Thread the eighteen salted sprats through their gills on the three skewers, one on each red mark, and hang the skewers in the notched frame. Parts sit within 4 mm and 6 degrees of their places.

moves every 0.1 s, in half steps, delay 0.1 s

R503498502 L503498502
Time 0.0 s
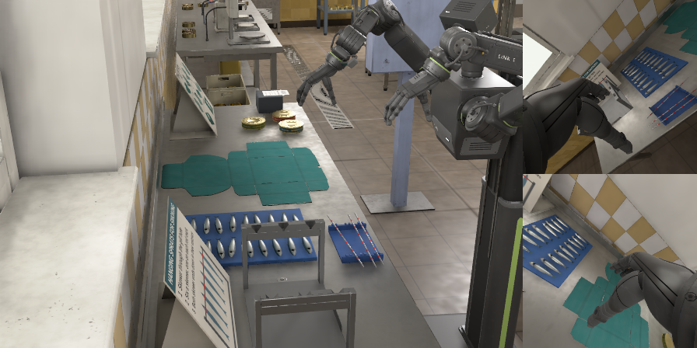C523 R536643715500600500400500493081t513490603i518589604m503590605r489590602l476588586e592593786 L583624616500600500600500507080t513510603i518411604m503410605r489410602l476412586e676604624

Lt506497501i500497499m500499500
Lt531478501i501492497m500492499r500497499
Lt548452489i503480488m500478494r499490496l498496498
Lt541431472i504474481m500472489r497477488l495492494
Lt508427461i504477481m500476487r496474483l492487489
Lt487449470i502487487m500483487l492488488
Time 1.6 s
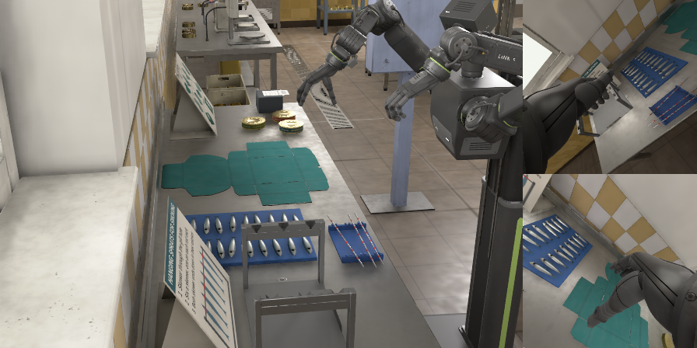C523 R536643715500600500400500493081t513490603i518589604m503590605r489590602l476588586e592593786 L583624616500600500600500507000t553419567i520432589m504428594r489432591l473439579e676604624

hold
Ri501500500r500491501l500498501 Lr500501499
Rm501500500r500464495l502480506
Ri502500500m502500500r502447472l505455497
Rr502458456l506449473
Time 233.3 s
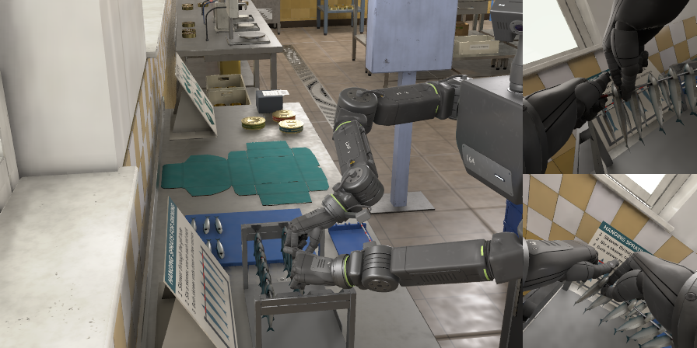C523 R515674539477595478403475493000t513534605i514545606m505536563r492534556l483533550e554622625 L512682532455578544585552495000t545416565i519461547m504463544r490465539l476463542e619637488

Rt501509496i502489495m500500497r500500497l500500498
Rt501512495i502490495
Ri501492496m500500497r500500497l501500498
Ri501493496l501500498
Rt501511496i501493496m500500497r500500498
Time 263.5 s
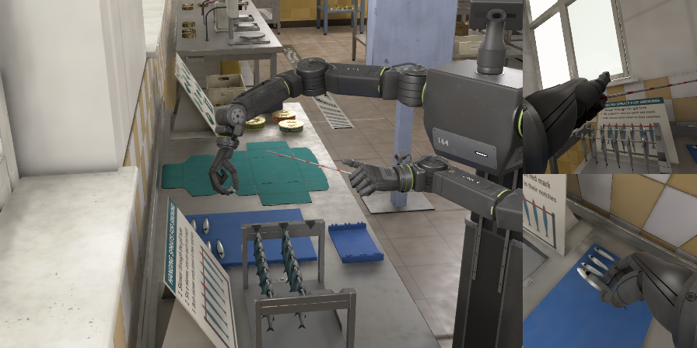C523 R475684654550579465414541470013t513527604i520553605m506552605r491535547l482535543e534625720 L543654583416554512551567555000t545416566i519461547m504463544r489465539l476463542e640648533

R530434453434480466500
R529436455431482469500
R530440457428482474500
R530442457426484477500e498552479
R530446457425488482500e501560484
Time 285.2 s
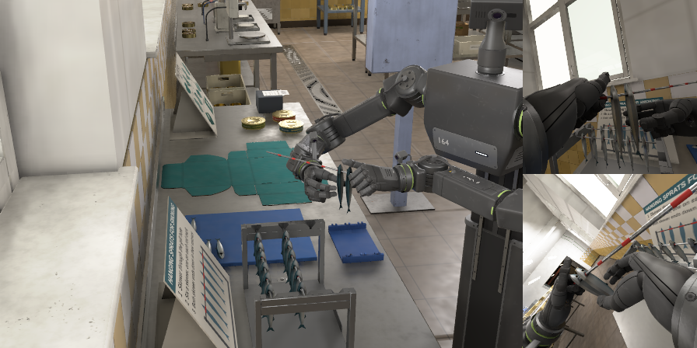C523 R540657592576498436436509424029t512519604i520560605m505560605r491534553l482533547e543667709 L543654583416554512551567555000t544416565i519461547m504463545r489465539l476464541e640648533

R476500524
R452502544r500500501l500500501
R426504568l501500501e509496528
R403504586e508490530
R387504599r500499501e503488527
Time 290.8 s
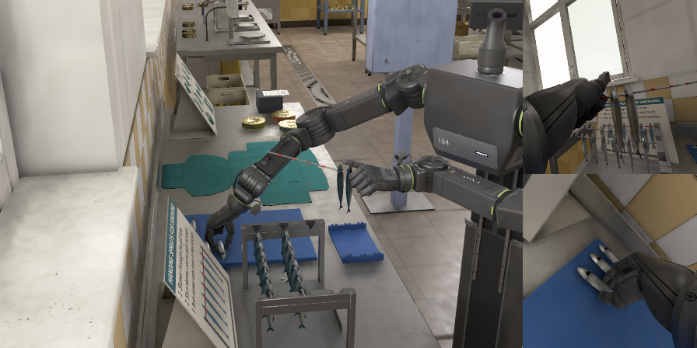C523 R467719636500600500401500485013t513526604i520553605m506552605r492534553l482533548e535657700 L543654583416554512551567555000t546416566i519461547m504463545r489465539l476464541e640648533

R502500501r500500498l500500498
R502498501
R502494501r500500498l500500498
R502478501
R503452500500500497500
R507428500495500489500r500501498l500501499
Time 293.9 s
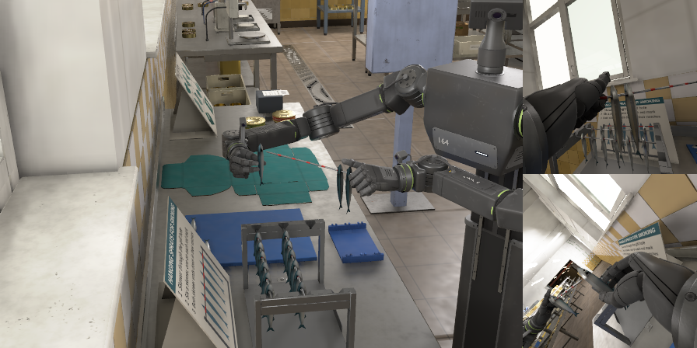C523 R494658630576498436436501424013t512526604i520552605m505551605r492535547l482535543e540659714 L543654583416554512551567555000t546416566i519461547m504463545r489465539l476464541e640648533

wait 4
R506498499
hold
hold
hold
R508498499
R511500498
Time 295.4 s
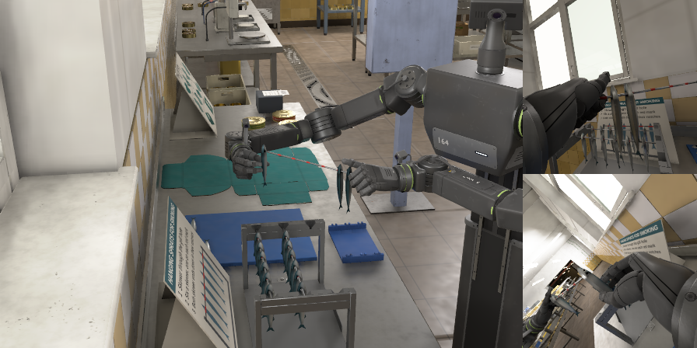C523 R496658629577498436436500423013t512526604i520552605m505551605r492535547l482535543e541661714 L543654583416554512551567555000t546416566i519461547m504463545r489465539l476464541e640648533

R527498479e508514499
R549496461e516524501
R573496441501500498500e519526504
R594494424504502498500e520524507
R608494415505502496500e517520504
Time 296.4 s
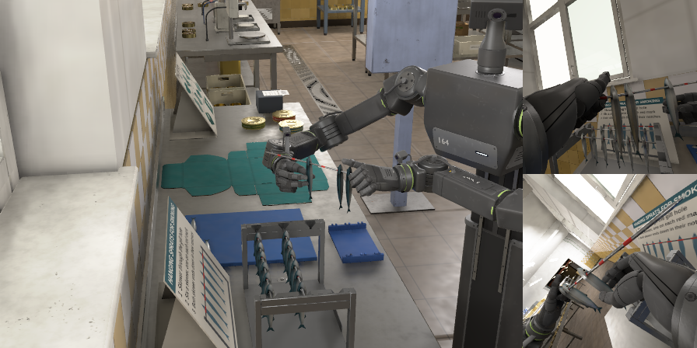C523 R525657605576498435435505424013t512526604i520552605m505551605r492535547l482535543e546667715 L543654583416554512551567555000t546416566i519461547m504463545r489465539l476464541e640648533

R543498469
R523498484
hold
hold
hold
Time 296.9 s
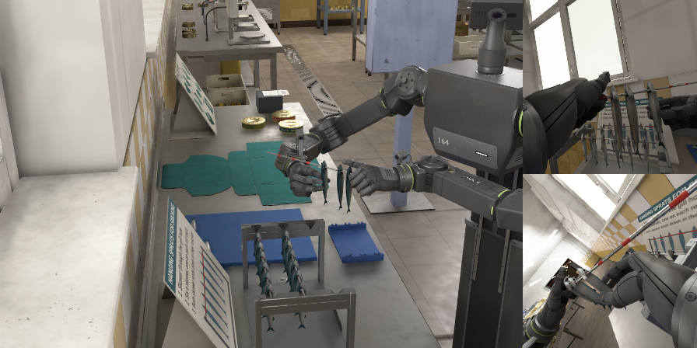C523 R531657599576497435435506424013t512526604i520552605m505551605r492535547l482535543e545668713 L543654583416554512551567555000t546416566i519461547m504463545r489465539l476464541e640648533

R503500500t501508498m500496499r500501500
Rt500503499i500499499m500499499r500501500
Rt500499500i500501500m500501500r500499500
Rt500499500i500502500m500501500r500499500
Rt500498500i500502500m500502500
Rt500498500i500502500m500502500
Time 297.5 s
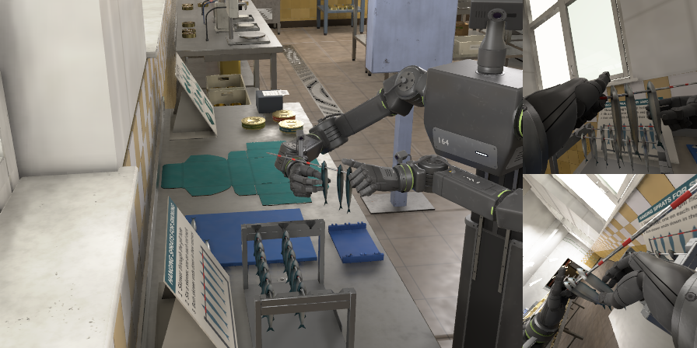C523 R531657599576498435435506424017t512524604i520554605m505553605r492535547l482535543e545668712 L543654583416554512551567555000t546416566i519461547m504463545r489465539l476464541e640648533

Rt500495500i500505500m500506500r500500501l500500501
Ri500505500m500506500r500498502l500499503
Rr500499505l500499502
Rr500499503l501499504
Rt501499500r500500502
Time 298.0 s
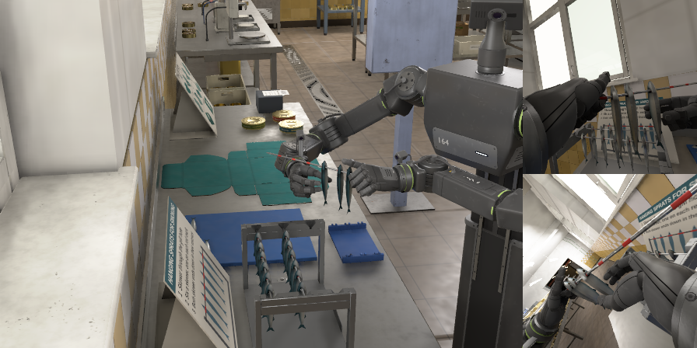C523 R531657599576498435435506424028t512519604i520559605m505560605r492534550l482534545e545668712 L543654583416554512551567555000t546416566i519461547m504463545r489465539l476464541e640648533

R502498501r500501503l500499503
R498500506
R483500517r500500503
R464502534l500500501
R437502559
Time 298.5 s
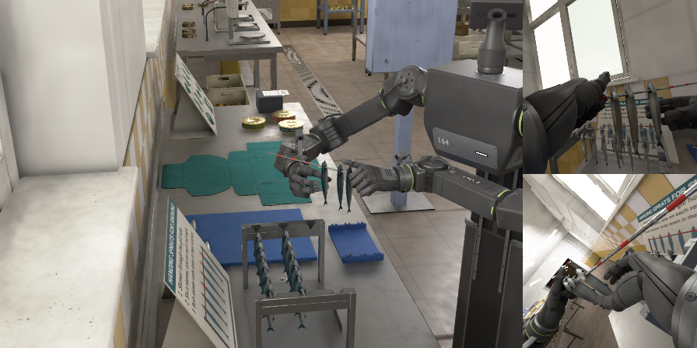C523 R530657600576498435435506424029t513519604i520560605m505560605r492534554l482532549e545668713 L543654583416554512551567555000t546416566i519461547m504463545r489465539l476464541e640648533

R411506582
R392506598e496482517
R381506607500502500500e488478511
R377508609503502502500e481472503
R381514607510504507500e477468498
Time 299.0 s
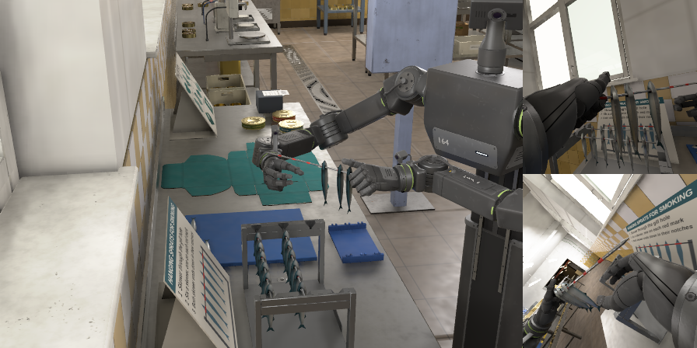C523 R513659615576498435435506424029t513518604i520560605m505560605r492534555l482533550e546665716 L543654583416554512551567555000t546416566i519461547m504463545r489465539l476464541e640648533

R391526597524510514500
R402538588538516522500
R413548579553520529500
R420554573562524534500
R422558570568526535500
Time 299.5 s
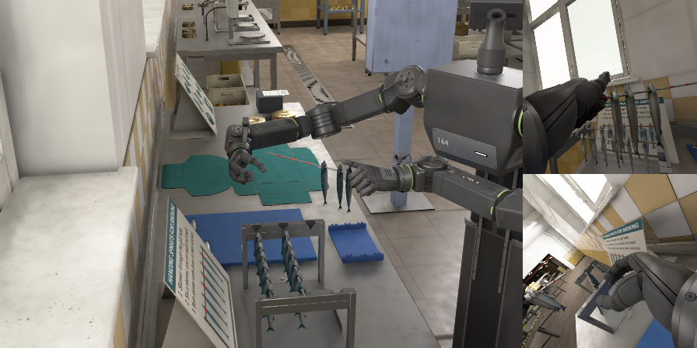C523 R490666634570517431429512431029t513518604i520560605m505560605r492534555l482533550e541658718 L543654583416554512551567555000t546416566i519461547m504463545r489465539l476464541e640648533

R421562567568528535500
R423562565569528538500
R424564564569526538500
R424562564569526538500
R423564561569528538500
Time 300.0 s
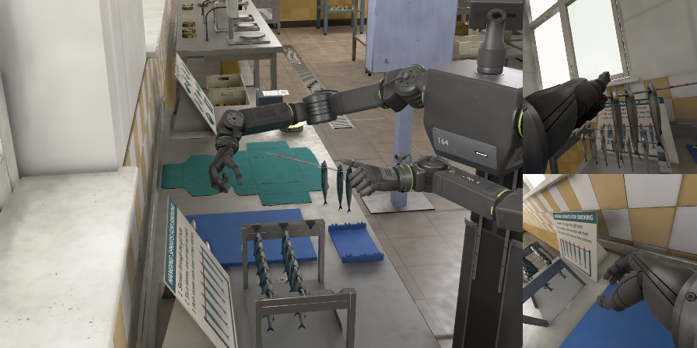C523 R474680647549562438414520453029t513518604i520560605m505560605r492534555l482533550e539649721 L543654583416554512551567555000t546416566i519461547m504463545r489465539l476464541e640648533

R424564559570528539500
R424566559570528539500
R426566558569526541500
R427568556567526540500
R435570547559522534500
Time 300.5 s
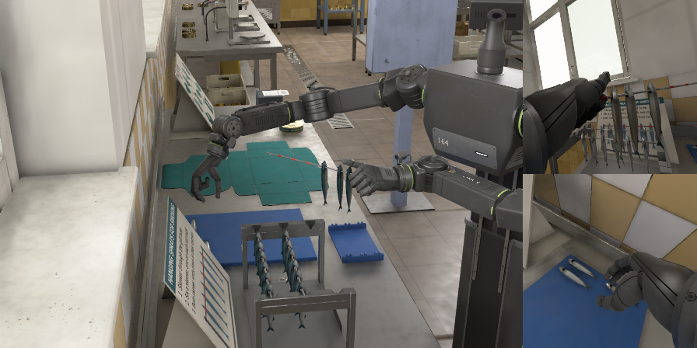C523 R457695661520593469403514478029t513518604i520560605m505560605r492534555l482533550e536647718 L543654583416554512551567555000t546416566i519461547m504463545r489465539l476464541e640648533

R446570538550518530500
R466564525534512521500
R482550512521508512500e493516461
R495532504510504507500e494506477
Re496502485
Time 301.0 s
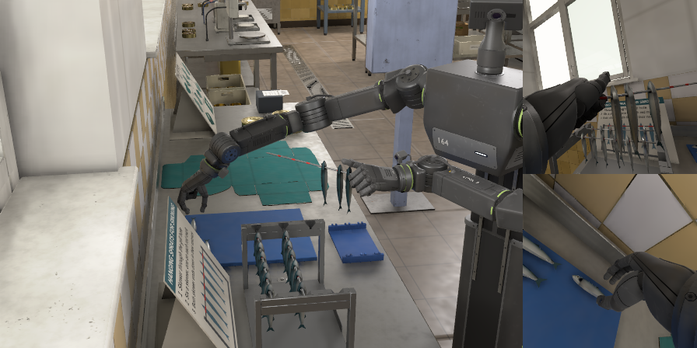C523 R446709670501600499400501492029t513518604i520560605m505560605r492534555l482533550e534650708 L543654583416554512551567555000t546416566i519461547m504463545r489465539l476464541e640648533

hold
R503500500
hold
hold
R502510501t500502500i500498500m500498500
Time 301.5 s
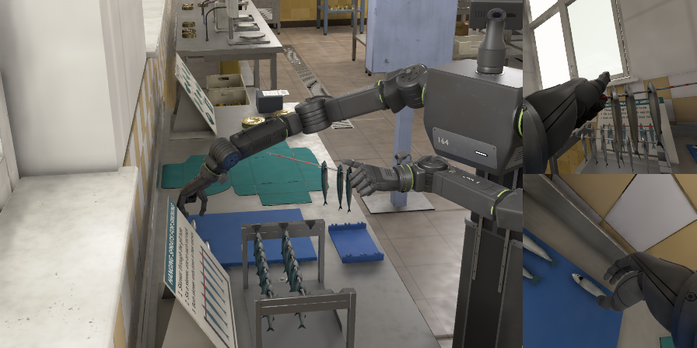C523 R445711670500600500400500493029t513518604i520560605m505560605r492534555l482533550e534650708 L543654583416554512551567555000t546416566i519461547m504463545r489465539l476464541e640648533

R500524500t500505499m500498499
R500538500t500502500m500498500
R498542499t500503500i499499500m500498500
R500536500t500499500i499500500m501500500
R501524498
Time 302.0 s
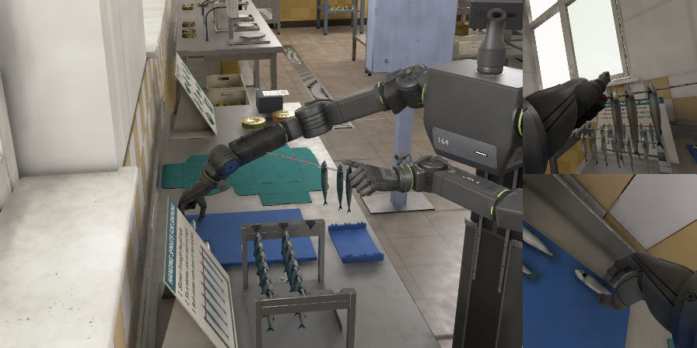C523 R445717670500600500400500493023t513522604i519558605m505557605r492534555l482533550e534653704 L543654583416554512551567555000t546416566i519461547m504463545r489465539l476464541e640648533

R503512500m500501500
Ri501500500
hold
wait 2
Rt500503500i500496500m500495500
hold
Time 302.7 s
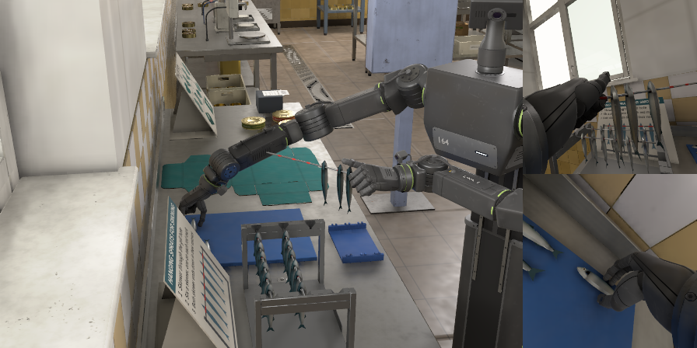C523 R444719670500600500400500493025t513521604i520558605m505558605r492534555l482533550e534654702 L543654583416554512551567555000t546416566i519461547m504463545r489465539l476464541e640648533

Rt500503500i500495500m500495500
Rt500503500i500495500m500495500
Ri500495500m500495500
Rt500498500i500494500m500497500
Rt500503499i499498499m500499499
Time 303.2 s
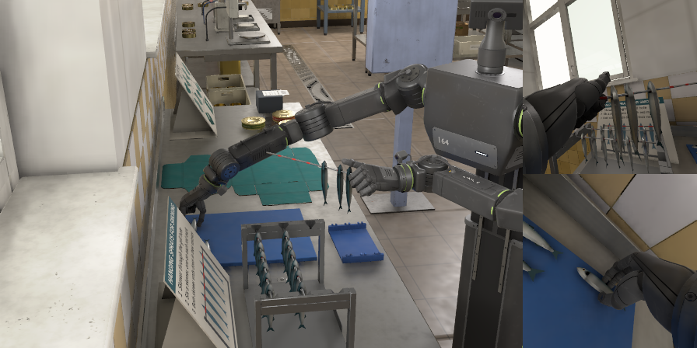C523 R444719670500600500400500493016t513523604i520553606m505551606r492534555l482533550e534654702 L543654583416554512551567555000t546416566i519461547m504463545r489465539l476464541e640648533

Rt501509498i499498499m500498499r500500498l501501499
Rt501514496i499497498m500497498l501500498
Rt501512497m500496498r500500497l501500498
Rt501511497i499494498m500495498l500500498
Rr500500498l500500498
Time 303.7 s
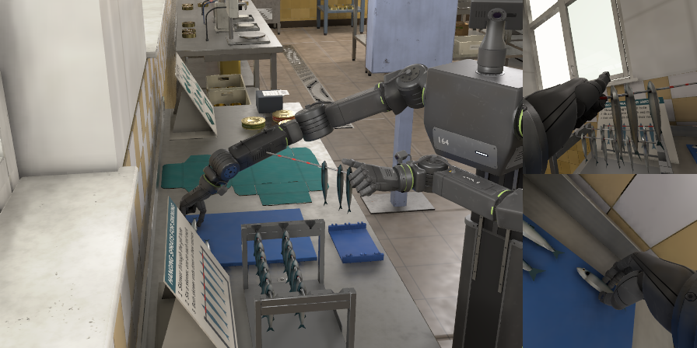C523 R445719670500600500400500493013t513525604i520552605m506551605r492534553l483533548e534654702 L543654583416554512551567555000t546416566i519461547m504463545r489465539l476464541e640648533

Rm499494498r500500498l500500498
Rr499500498
R503496500r499500498l500501498
R504490501
R506470499498498499500m500495498r500501498l500501498
R508442496498498496500
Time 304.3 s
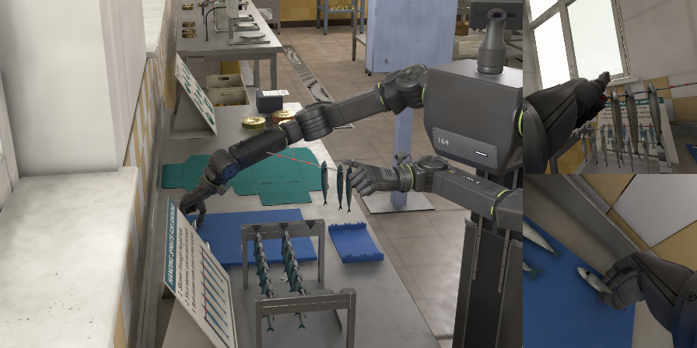C523 R445719670500600500400500493013t513525604i520551605m505550605r491534549l482534545e534654703 L543654583416554512551567555000t546416566i519461547m504463545r489465539l476464541e640648533

R517418490488498489500
R532406478477498477500
R546404469464494465500r500501499l500501499
R557408460453490455500
R565412453445486449500
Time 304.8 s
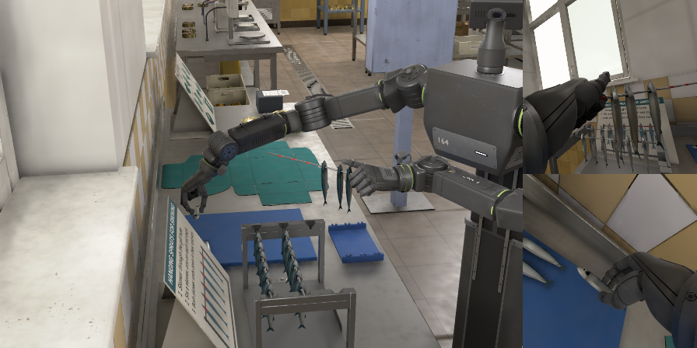C523 R448705667510599490401509491013t513525604i520551605m505550605r492535548l482535543e533649709 L543654583416554512551567555000t546416566i519461547m504463545r489465539l476464541e640648533

R568416452439484450500
R569418450436480453500
R569420450433478456500
R569422450433476460500
R569426450430476464500e501510498
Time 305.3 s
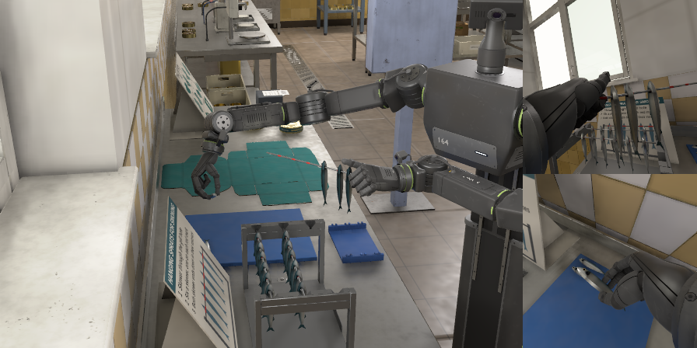C523 R462689656542580457410533472013t513525604i520551605m505550605r492535547l482535543e534647712 L543654583416554512551567555000t546416566i519461547m504463545r489465539l476464541e640648533

R567428449430476468500e504510501
R566428451429478470500e506516502
R566430451426478473500
R568430452423478478500
R569432450422480482500
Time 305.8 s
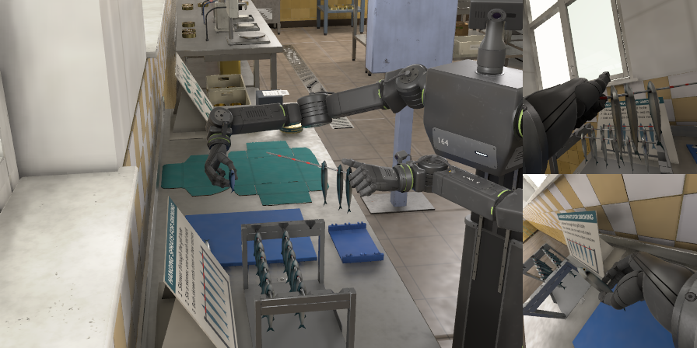C523 R475673645565542437424531443013t513525604i520551605m505550605r492535547l482535543e535649713 L543654583416554512551567555000t546416566i519461547m504463545r489465539l476464541e640648533

R567434449424482486500
R567442449433486487500
R566454451446490489500
R560468456463494494500
R550482464
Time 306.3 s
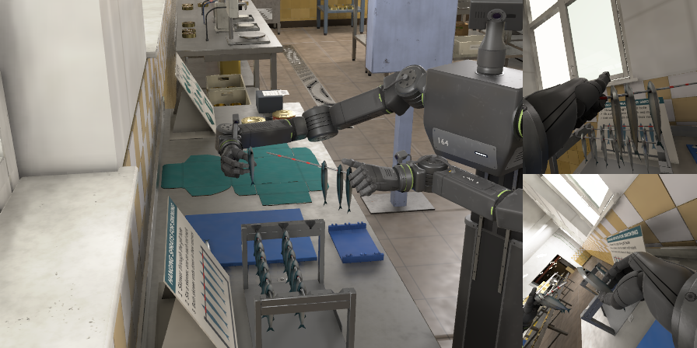C523 R488660635575505434434506425013t513525604i520551605m505550605r492535547l482535543e539660712 L543654583416554512551567555000t546416566i519461547m504463545r489465539l476464541e640648533

R534492475490498498500
hold
R512498494
R507498497
hold
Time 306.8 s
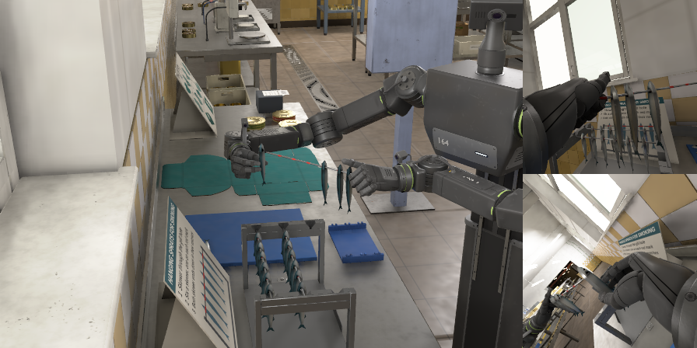C523 R495658630576497435435500424013t513525604i520551605m505550605r492535547l482535543e542663713 L543654583416554512551567555000t546416566i519461547m504463545r489465539l476464541e640648533

hold
R507500497
R509502494
R512502494
R512502494
hold
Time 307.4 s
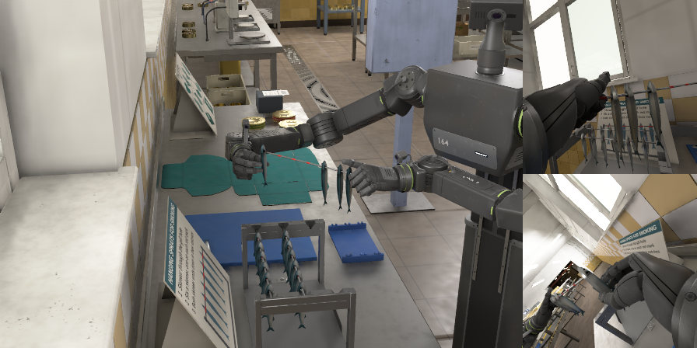C523 R496659629576497435435500424013t513525604i520551605m505550605r492535547l482535543e542664713 L543654583416554512551567555000t546416566i519461547m504463545r489465539l476464541e640648533

R508500496
R509498494
R515498489
R529496479
R543496467
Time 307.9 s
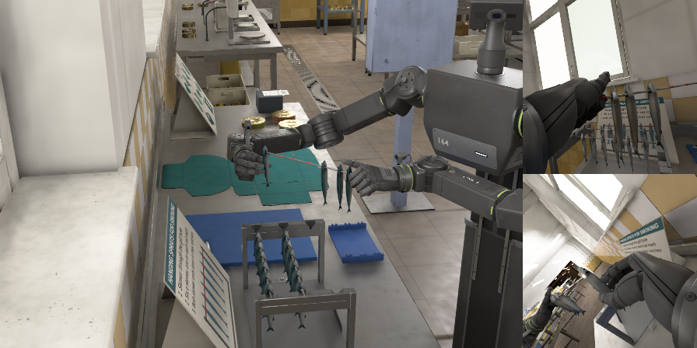C523 R497659628576497435435500424013t513525604i520551605m505550605r492535547l482535543e543665713 L543654583416554512551567555000t546416566i519461547m504463545r489465539l476464541e640648533

R565496448501500498500
R584494432502502497500
R597494421
R600494419502502497500t500511497i499495499r500501500
R589494428502500497500
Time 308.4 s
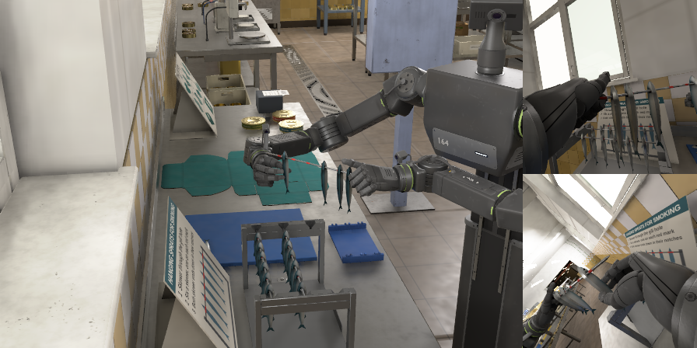C523 R511658616576497435435502424013t513525604i520551605m505550605r492535547l482535543e546668715 L543654583416554512551567555000t546416566i519461547m504463545r489465539l476464541e640648533

R574498442
R552498461501500498500
R534500475
hold
hold
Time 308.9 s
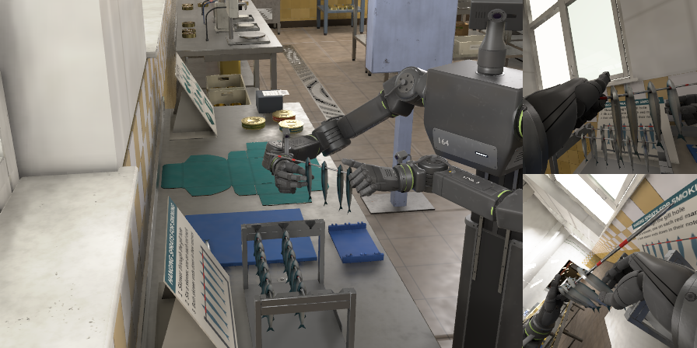C523 R523658606575496435435504424013t512525604i520551605m505550605r492536547l482535543e548670714 L543654583416554512551567555000t546416566i519461547m504463545r489465539l476464541e640648533

hold
hold
Rt500508498i500496499m500496498
Rt500503499i500499499m500499499
R503500500t500499500i500501500m500501500
Rt500499500i500501500m500501500
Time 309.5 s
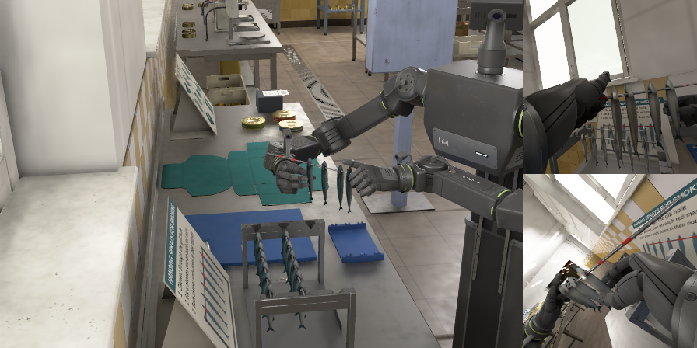C523 R523658606576496435435504424015t512524604i520552605m505551605r492536547l482535543e548670714 L543654583416554512551567555000t546416566i519461547m504463545r489465539l476464541e640648533

Rt500498500i500502500m500502500
Rt500498500i500503500m500502500
Rt500495500i500507500m500507500r500499501l500500501
Rm500507500r500500503
Rt500498500r500499503l501498504
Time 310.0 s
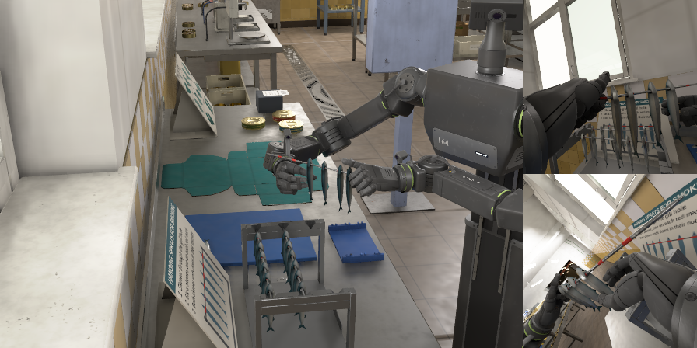C523 R523658606576496435435504424025t512520604i520558605m505557605r492536548l481535543e548670713 L543654583416554512551567555000t546416566i519461547m504463545r489465539l476464541e640648533

Rr500497504l501497504
Rr500498503l500499504
R502498501r500499503l500500503e496492502
R499498504e496492502
R486500517r500500502
